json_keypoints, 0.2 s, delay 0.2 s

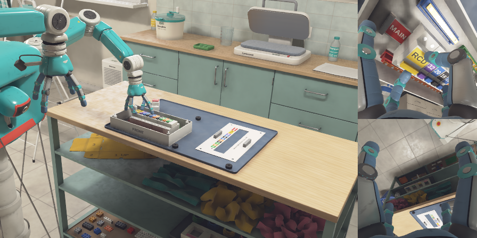R 389 -152 367, 0 0 -100, 0 100 0, 126, tips 0 -73 123, 72 0 123, 0 72 123, -72 0 123. L 381 489 80, 13 -4 -99, 33 95 0, 32, tips 0 22 120, 76 0 122, 0 -23 121, -75 0 122. Base. Camera 941 -1024 756, -22 89 -40, 97 26 4
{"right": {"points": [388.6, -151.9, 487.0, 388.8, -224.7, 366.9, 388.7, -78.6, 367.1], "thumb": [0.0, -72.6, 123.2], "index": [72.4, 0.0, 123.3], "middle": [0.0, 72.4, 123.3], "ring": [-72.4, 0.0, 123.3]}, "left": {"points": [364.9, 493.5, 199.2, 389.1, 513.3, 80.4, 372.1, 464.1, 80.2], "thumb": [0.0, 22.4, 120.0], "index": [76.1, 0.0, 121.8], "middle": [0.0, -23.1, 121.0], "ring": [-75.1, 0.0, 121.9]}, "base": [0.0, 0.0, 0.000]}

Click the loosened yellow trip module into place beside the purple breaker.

{"right": {"points": [391.6, -149.7, 486.9, 391.6, -222.7, 366.9, 391.5, -76.6, 367.0]}, "left": {"points": [367.1, 493.8, 200.3, 389.9, 514.1, 81.2, 372.5, 464.0, 81.2], "thumb": [0.0, 32.3, 123.0], "index": [95.6, 0.0, 108.5], "middle": [0.0, -31.1, 123.3], "ring": [-93.8, 0.0, 110.6]}, "base": [-0.1, 0.0, 0.000]}
